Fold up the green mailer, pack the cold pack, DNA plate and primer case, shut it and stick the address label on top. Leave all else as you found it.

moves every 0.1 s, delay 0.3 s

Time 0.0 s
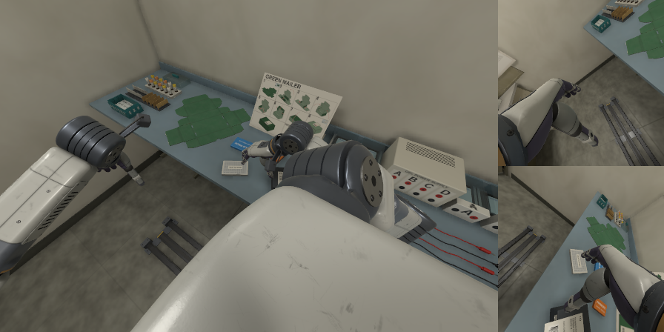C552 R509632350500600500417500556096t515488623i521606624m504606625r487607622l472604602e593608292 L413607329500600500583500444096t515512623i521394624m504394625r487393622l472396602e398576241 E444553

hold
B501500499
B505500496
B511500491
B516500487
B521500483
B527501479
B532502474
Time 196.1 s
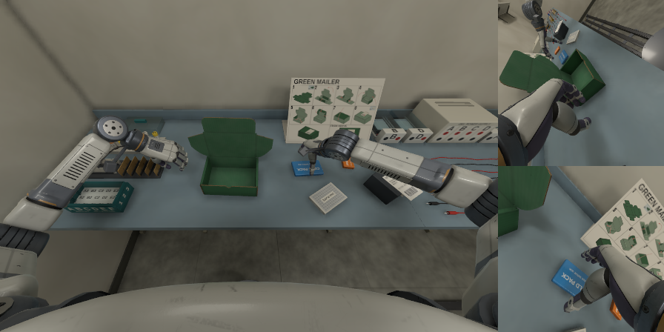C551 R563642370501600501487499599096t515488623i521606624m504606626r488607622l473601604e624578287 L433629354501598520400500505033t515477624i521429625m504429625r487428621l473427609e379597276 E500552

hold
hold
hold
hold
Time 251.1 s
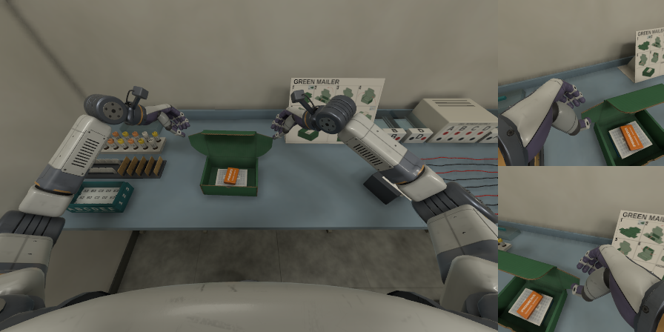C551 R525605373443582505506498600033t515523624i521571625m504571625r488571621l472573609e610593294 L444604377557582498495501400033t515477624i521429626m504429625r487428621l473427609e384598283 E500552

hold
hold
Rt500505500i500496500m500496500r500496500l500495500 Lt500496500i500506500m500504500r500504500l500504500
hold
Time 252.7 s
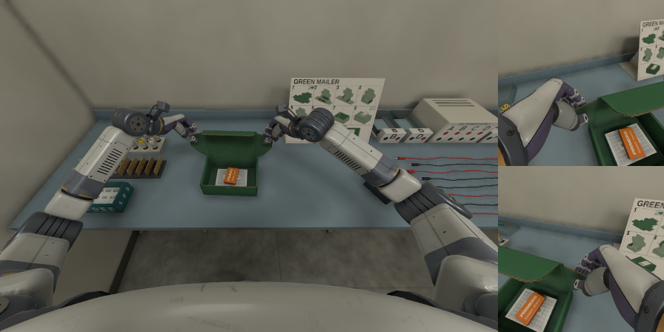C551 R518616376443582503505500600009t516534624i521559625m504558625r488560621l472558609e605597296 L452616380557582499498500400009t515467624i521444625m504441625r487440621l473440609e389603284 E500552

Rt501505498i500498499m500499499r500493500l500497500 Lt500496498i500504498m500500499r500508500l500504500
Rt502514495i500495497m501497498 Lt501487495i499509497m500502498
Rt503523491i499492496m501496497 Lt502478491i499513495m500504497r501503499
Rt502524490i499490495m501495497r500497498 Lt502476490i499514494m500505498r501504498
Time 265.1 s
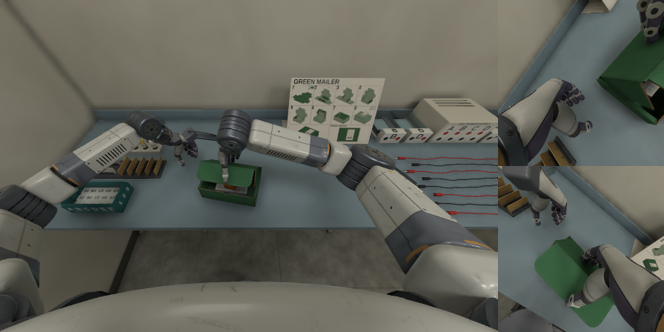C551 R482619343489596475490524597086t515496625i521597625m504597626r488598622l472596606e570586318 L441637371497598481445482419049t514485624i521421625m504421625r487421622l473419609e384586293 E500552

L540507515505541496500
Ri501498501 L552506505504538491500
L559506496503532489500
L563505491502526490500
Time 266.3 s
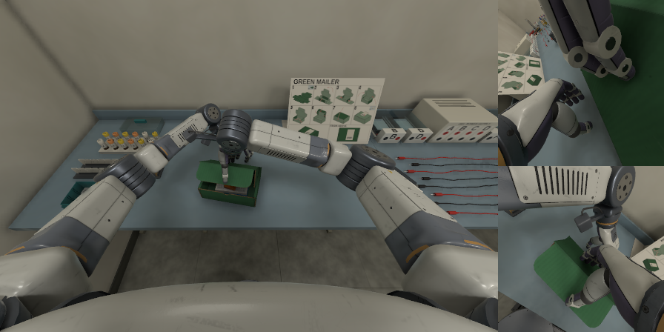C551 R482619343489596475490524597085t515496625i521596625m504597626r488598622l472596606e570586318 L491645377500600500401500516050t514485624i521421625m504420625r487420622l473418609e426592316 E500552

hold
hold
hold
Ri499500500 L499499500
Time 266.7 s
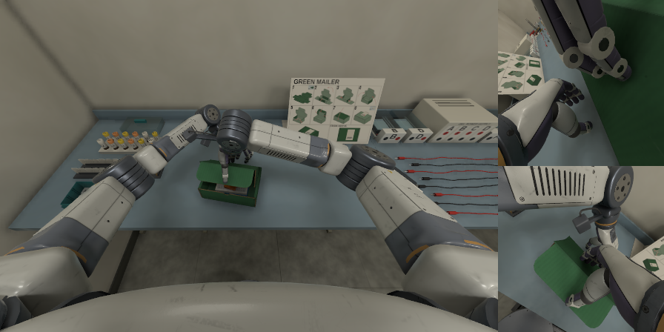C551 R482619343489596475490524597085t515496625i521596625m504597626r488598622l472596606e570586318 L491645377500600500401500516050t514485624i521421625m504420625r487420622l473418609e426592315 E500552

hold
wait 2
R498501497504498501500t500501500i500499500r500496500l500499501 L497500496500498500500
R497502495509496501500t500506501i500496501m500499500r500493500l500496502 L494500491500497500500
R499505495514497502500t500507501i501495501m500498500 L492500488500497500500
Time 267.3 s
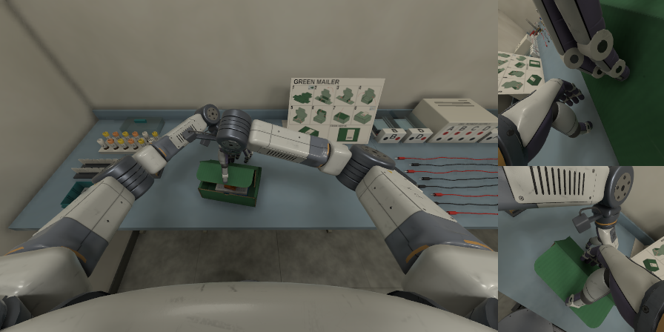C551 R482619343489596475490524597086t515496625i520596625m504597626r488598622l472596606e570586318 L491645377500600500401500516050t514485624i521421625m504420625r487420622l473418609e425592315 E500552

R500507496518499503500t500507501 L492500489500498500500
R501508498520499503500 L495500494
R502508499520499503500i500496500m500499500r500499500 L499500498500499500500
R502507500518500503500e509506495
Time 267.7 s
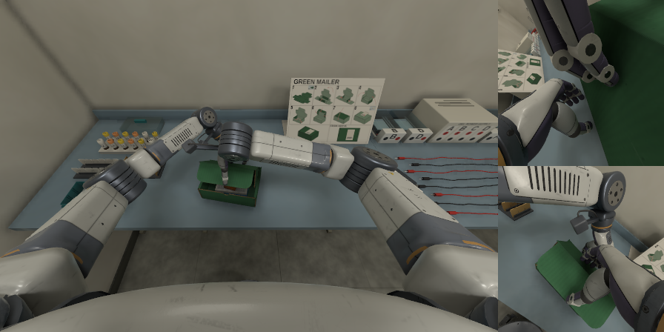C551 R481620342488599489486509599080t515500625i520595626m504596626r488592622l472593608e572587317 L488645373500600500401500513050t514485624i521421625m504420625r487420622l473418609e421594313 E500552

R503506501515500503500t500503500m500499500l500499500
R502505502514500502500i500499500m500498500r500499500
R503505502513500502500i500499500r500498500
R503505503512500502500t500502500i500498500m500498500l500499501
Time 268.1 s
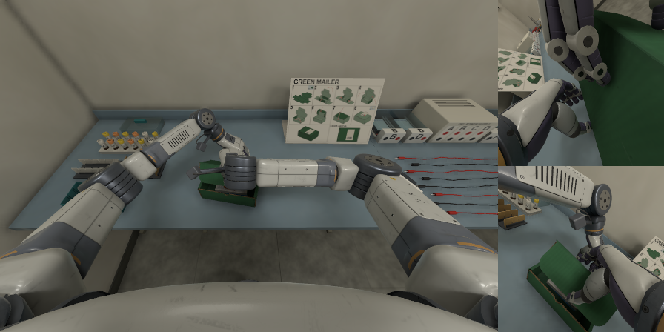C551 R482623343484597516486482597074t515504626i521591626m504595626r488591622l472592608e576591315 L487645372500600500401500511050t514485624i521421625m504420625r487420622l473418609e418594312 E500552

R503505503511501502500t500502500i500498500r500498500
R502505502510501501500t500503500i500498500m500498500r500498500l500498501
R502505502510500501500i500498500l500498501
R503506502509500501500t500502500m500498500r500498500l500498500
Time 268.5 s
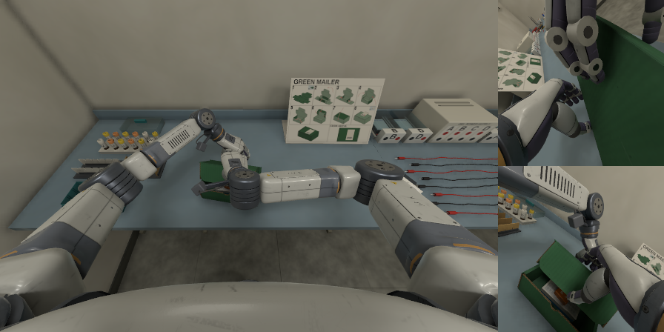C551 R482624344481593533486464592070t515506625i521589626m504593626r488589622l472591608e579593313 L487645372500600500401500511050t514485624i521421625m504420625r487420622l473418609e418594312 E500552

R503507500509500501500t500503500i500498500m500498500r500498500l500498500e503505496
R502509499508501501500i500498500m500498500r500498500l500498500e501505497
R501511497507501501500i500498500m500498500r500498500
R501512495t499503500i500497500m500497500r500497500l500498500
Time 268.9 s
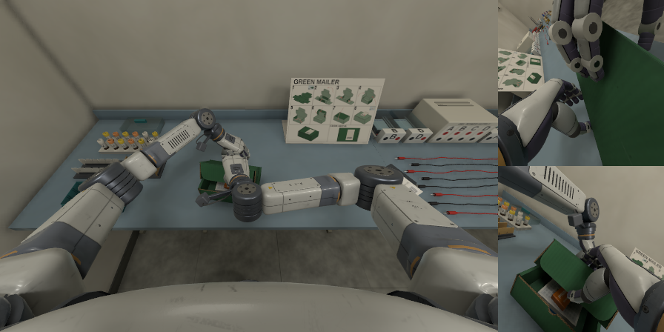C551 R483626345479587545487452587066t516508625i521587626m504591626r488587622l473588609e580596311 L487645372500600500401500511050t514485624i521421625m504420625r487420622l473418609e418594312 E500552

R500512494500500500500t499504499i500495500
R499513494492500498500t499505499i500493500
R498513494485500497500t499507499i500491500
R499511497487500498500t499510500
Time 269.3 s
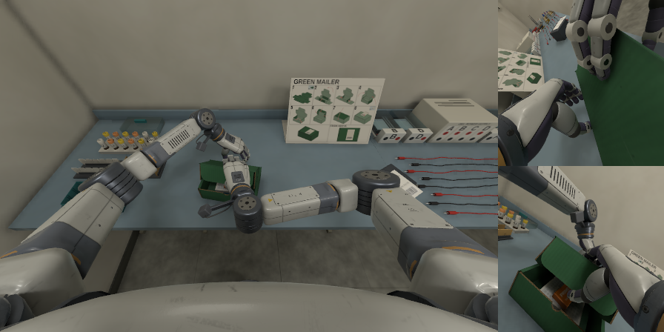C551 R483628343478583552488445583066t516508625i521589625m504589626r488585622l473586609e580599309 L487645372500600500401500511050t514485624i521421625m504420625r487420622l473418609e418594312 E500552

R500507500493500499500i500491500m500496499l500497500
Rt499504500i500494500
hold
Rm500499500
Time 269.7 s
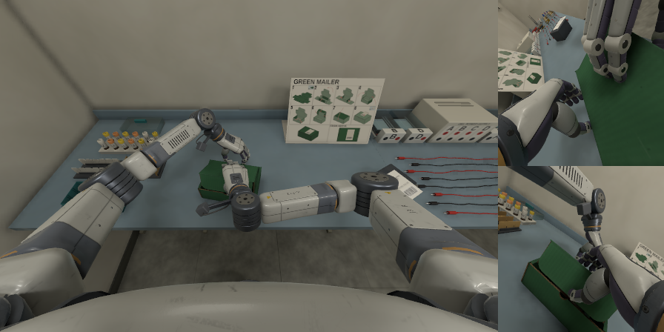C551 R483633340479589540487457589060t516511625i521585625m504587626r488583622l473585609e579600309 L487645373500600500401500511050t514485624i521421625m504420625r487420622l473418609e418594312 E500552

hold
R501502503t500502500i500498500
R501501505499500499500t500501500i500501500m500501500
R500500506t500501500i500500501m500501500e499495504
R500500506499500499500i500499500m500500499
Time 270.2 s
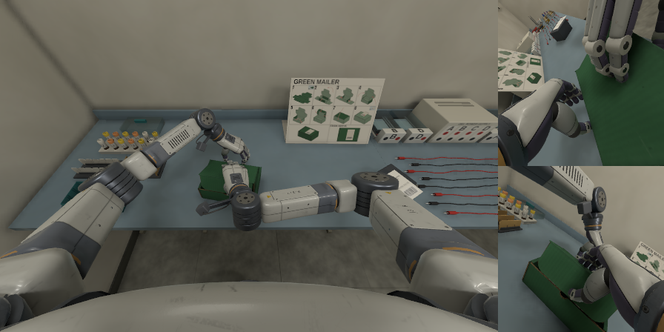C551 R483633340479590539487458590058t516512625i521585625m504585625r488583622l473582609e579600309 L487645372500600500401500511050t514485624i521421625m504420625r487420622l473418609e418594312 E500552

R499499506i500499500m500498500
R499498506499500500500t498500500i500501500m500500501l500503500
R499500506498500500500t498506499i500499500m500500501r499497500l499500500
R500503504496500499500t499509499i500497500m500499500
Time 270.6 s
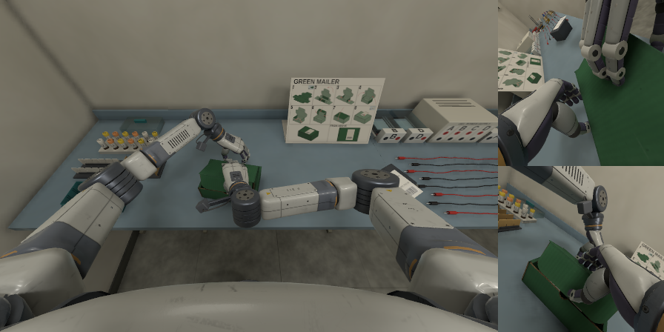C551 R483632341480590538486459590060t517510625i521585626m504585625r488583622l473582609e579599310 L487644373500600500401500511050t514485624i521421625m504420625r487420622l473418609e418594312 E500552

R500505503494500499500r500498500l500498500 Lt501501500
R500506503494500499500t500508500i500496500m500498500r500498500l500498500
R500507502493500499500
R499507501493500498500t499505500i499497500 Lt501500500
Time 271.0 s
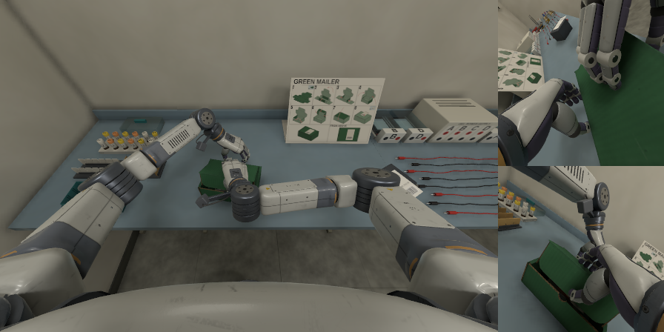C551 R482633343480592534486463592058t516511624i521585625m504584625r487581622l472583609e579598310 L487644373500600500401500511050t514485624i521421625m504420625r487420622l473418609e418594312 E500552

R499506500493500498500t499503500i499499500m500499500 Li500501500
R499506499493500498500t499501500
R500505499494500499500i500501500
R500504500496500499500t499502500m500499501
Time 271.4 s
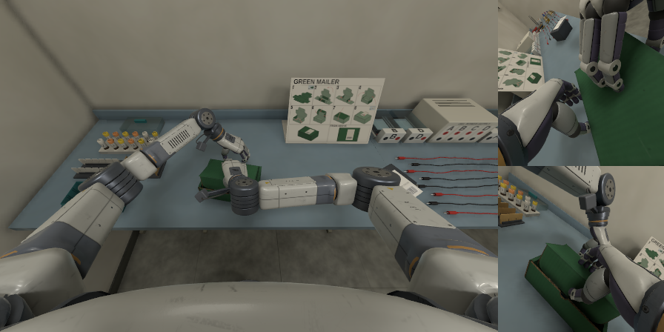C551 R482634343482595527485470594055t516513625i521582625m504584625r487579622l472581609e579597311 L487644373500600500401500511050t514486624i521421625m504420625r487420622l473418609e418594312 E500552

hold
Rt499502500
Rm500499500 Lt502500500i501500500
R500504500497500500500i500501500e500497502
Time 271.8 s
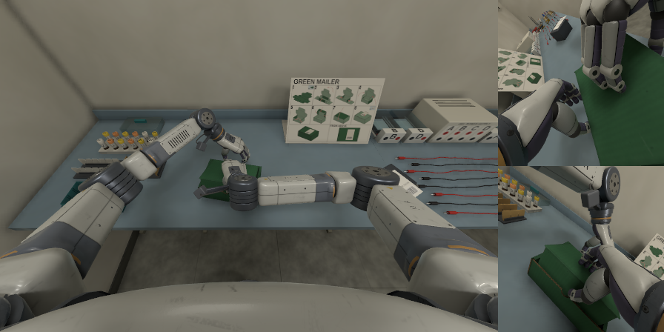C551 R482635342482596522485476596058t516511625i521583625m504585625r487579622l472581609e578597311 L487644373500600500401500511050t515486624i521421625m504420625r487420622l473418609e418594312 E500552

R499503497491500498500t499501499
R497502494484500497500t499501500
R496503491479500497500t500499500r500504500l500505500 Lt501501500
R496506490478500497500l501503500
R497510491480500497500t500499500l500504500 Lt499500500
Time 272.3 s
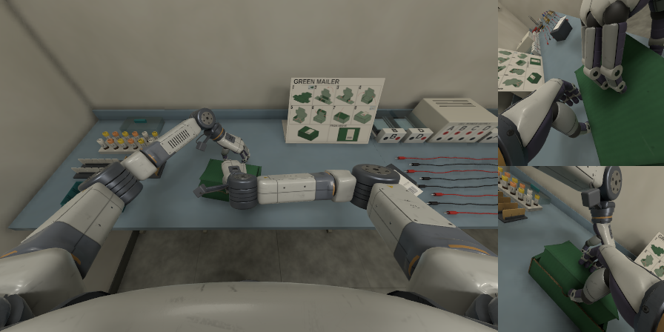C551 R482635342483597518485480597058t515512625i521584625m504585625r487580622l472581609e577596312 L487644373500600500401500511050t515486624i521421625m504420625r487420622l473418609e418594312 E500552

R498513492483500497500i500499501l500501500e492499502 Li499500500
R499510495489500498500
Ri500499500m500498501
hold
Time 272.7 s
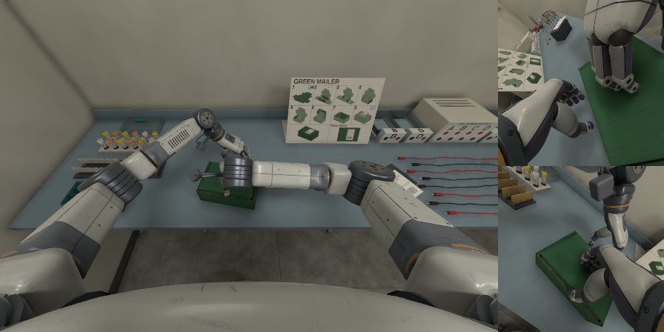C551 R481637337487599490485508599059t515511625i521584625m504586625r487583622l473585609e574595313 L487644372500600500401500511050t516486624i522421625m504420625r487420622l473418609e418594312 E500552

Rm500497502
hold
Rm500496502
hold
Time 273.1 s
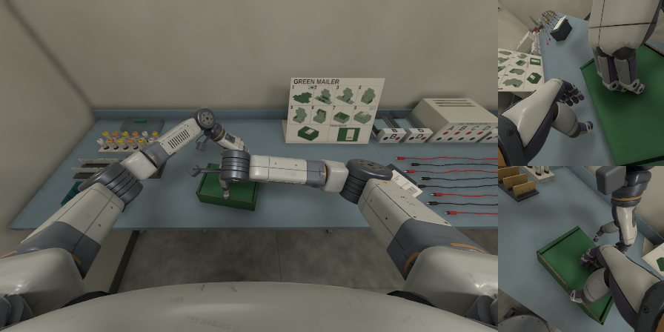C551 R480638336489598482485516598058t515511624i521583625m504585625r487584622l473586609e573594314 L487645372500600500401500511050t515486624i521421625m504420625r487420622l473418609e418594312 E500552

R500499497
R500487497m501496501
R513479502500498502500t500512500i500488500m500489500r500488500l500488500
R536481509503496505500m500488499
R554490511506494507500t500511500i500489500m500493499r500488500l500489500
R561495510507494508500t500503500i500495500m500496500e573491471
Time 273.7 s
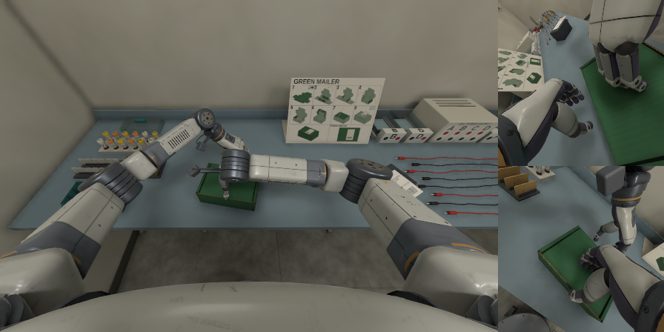C551 R480636335489598481485518597056t515511624i521583625m504581626r487584622l473586609e572594314 L487644372500600500401500511050t515486624i521421625m504420625r487420622l473418609e418594312 E500552

R560498507507495508500t500503500m500498500l500498500e569488465 L498492500t500495500i500505500m500505500r500505500l500507500
R557501505507496507500t500504499i500497500m500497500 L491477501
R555504503508496506500t500500499i500499500m500499500 L486465499499500500500t500495500i500505500m500505500r500505500l500507500
R556506501508497505500t500501500 L483463493498499500500t500496500i500505500m500505500r500505500
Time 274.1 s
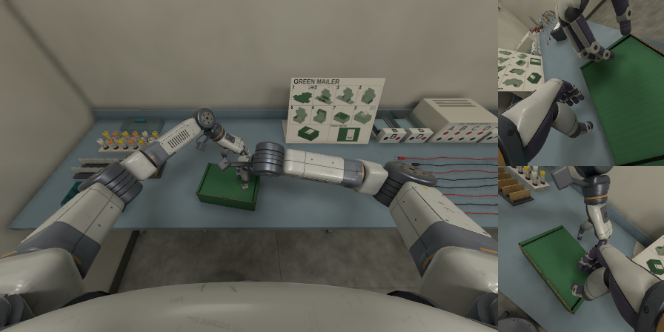C551 R498631339482597487477509597033t515522625i521570625m504571625r487570622l473573609e595591307 L487644372500600500401500511050t515486624i521421625m504420625r487420622l473418609e418594312 E500552

R557507500508498505500t500499501i500501500 L483468484496497500500t500496500
R555507498508498505500 L482477475495496501500m500501500
R554507497507499505500 L481484468493495501500t500489498i500506499m500503499
R554507495507499505500 L480488465492495500500t500497500i500502500m500501500e469497482
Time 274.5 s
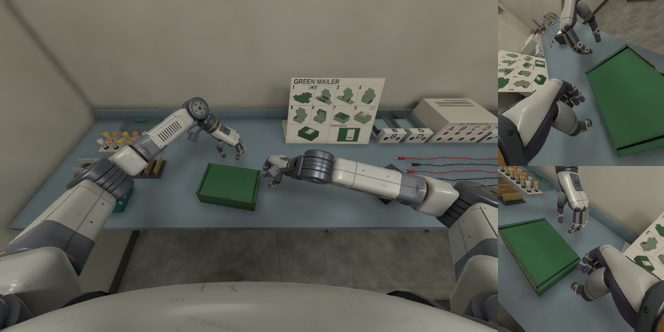C551 R519632341475597495472497596029t515524624i521568625m504569626r487570622l473572609e620586288 L484634372500600499401500511040t515481624i521426625m504426625r487425622l473425609e413590312 E500552

R554507494508499504500 L485491473494496500500t499501500i500499500
R555506494508499504500 L492496486
R555504494508499504500
R556502494508499504500 L501501501499500500500
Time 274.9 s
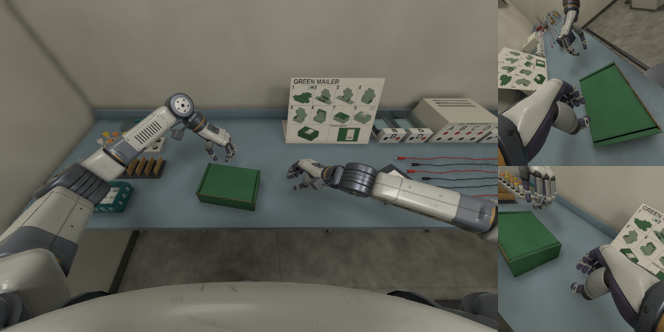C551 R544634340467594506470483594030t515524625i521569625m504569626r487570622l473572609e634576267 L475625359500600491400500504026t516472624i521433625m504430625r487429622l473426609e401589306 E500552

R547501494507499503500 L501500501t500501500
R528499496505500501500
R514499498503500501500
R510500498
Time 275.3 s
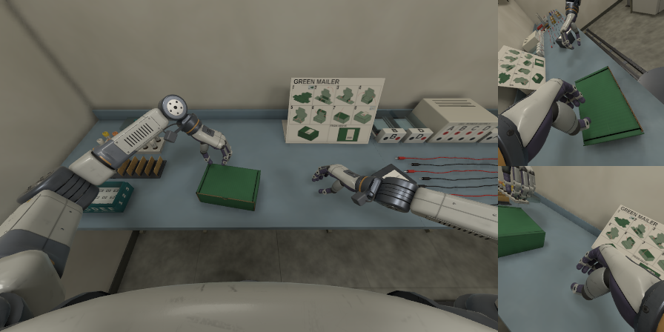C551 R564636337463592516470472591030t515524625i521569625m504569626r487570622l473572609e641564250 L473623356500599488400500502032t515477624i521430625m504430625r487429622l473426609e397588304 E500552

R511500499502500500500
R511500498502500500500
R510500497502500501500
R511499498502500501500
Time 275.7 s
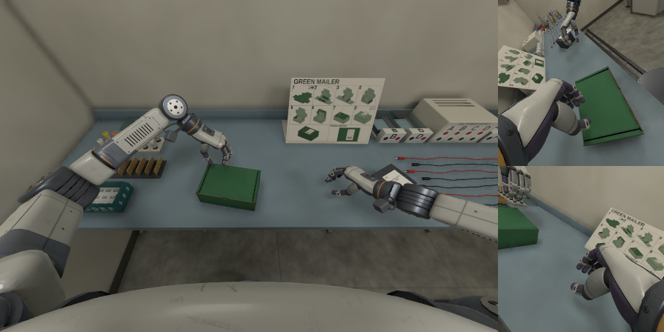C551 R577636336461589521470466589030t515524625i521569625m504569626r487570622l473572609e642559246 L473623356500599488400500502033t515477624i521429625m504430625r487429622l473426609e398588304 E500552

R511498499503500501500
R511499499e500494497
R517499498503500501500e500484502 Le500500500
R534495495506500501500e499469506
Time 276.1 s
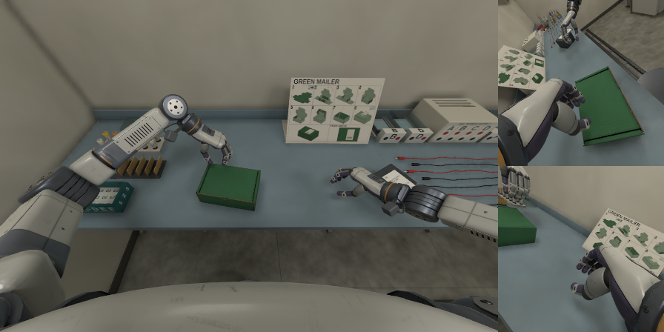C551 R581635335460589523470463588030t515524625i521569625m504569626r487570622l473572609e642557244 L473623356500599488400500502033t515477624i521429625m504430625r487429622l473426609e398588304 E500552

R552492492510499502500e498461507
R565487493514498502500
R561486493513498501500
R554487492512499501500
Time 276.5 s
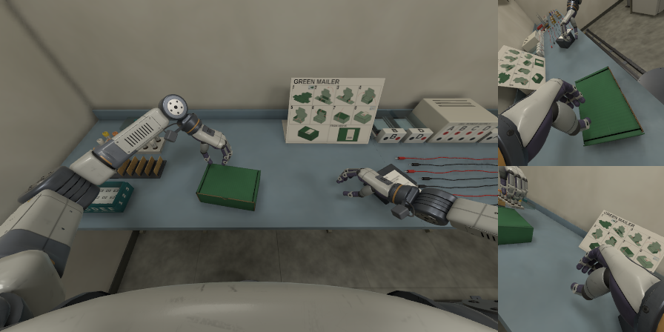C551 R587635334459587526471460587030t515524625i521569625m504569626r487570622l473572609e642553243 L473623356500599488400500502033t515477624i521429625m504430625r487429622l473426609e398588304 E500552

R553488491512499501500
R551489491512499501500
R548492490512499501500
R547495489513500501500
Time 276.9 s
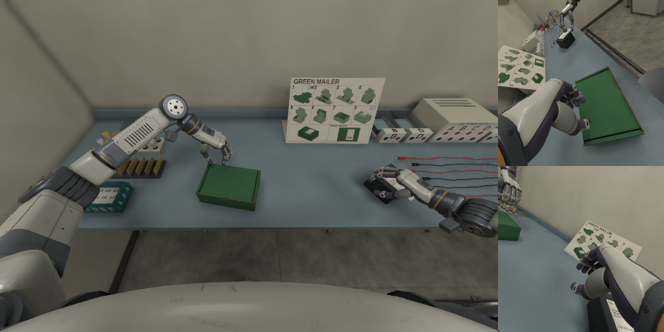C551 R612629331457580541470444577030t515524625i521569625m504569626r487570622l473572609e641541245 L473623356500599488400500502033t515477624i521429625m504430625r487429622l473426609e398588304 E500552

R545499488513501501500
R543504487513503500500
R539511487513504500500
R535520487512506501500
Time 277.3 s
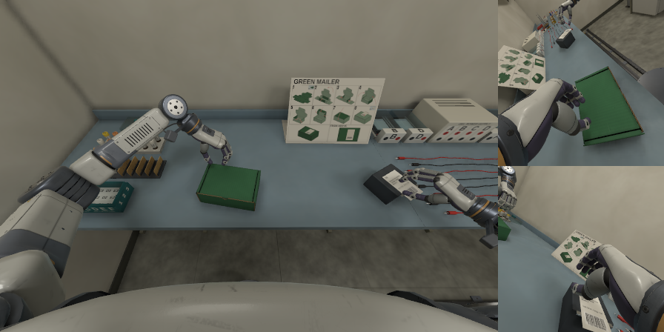C551 R630625328455572553469432567030t515524625i521569625m504569626r487570622l473572609e641544244 L473623356500599488400500502033t515477624i521429625m504430625r487429622l473426609e398588304 E500552

R528529488511507501500
R521540490510510502500
R513539494508510502500
R505524497505506501500
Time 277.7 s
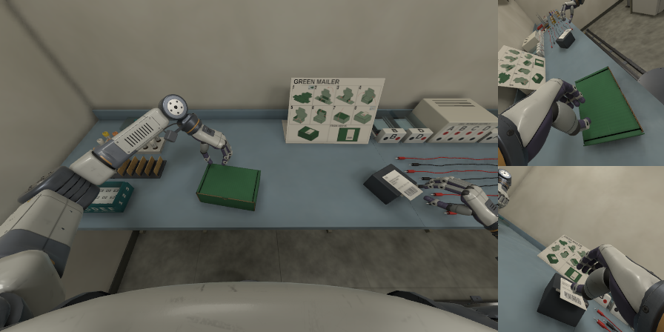C551 R647627323458561567472421554030t515524625i521569625m504569626r487570622l473572609e642559242 L473623356500599488400500502033t515477624i521429625m504430625r487429622l473426609e398588304 E500552

R502507500
hold
hold
R497500507
